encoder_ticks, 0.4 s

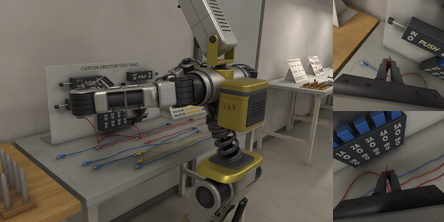R joints 96 -5 -122 80 57 -71 115, 547 26 75, 66 -18 -73, -26 -97 0, 13. L joints 81 62 -84 111 -137 73 -109, 549 310 173, 68 19 -71, 27 -96 0, 12. Torso joints 442. Base. Camera -539 887 526, 67 -69 -27, -72 -70 2
3145,1993,662,2960,2698,1237,3353,13,2968,2753,1096,3316,494,2875,812,12,442,0,0,2048

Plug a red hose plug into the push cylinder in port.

3095,1953,656,2813,2682,1396,3174,0,2998,2718,1112,3224,598,2766,605,0,443,0,0,2048
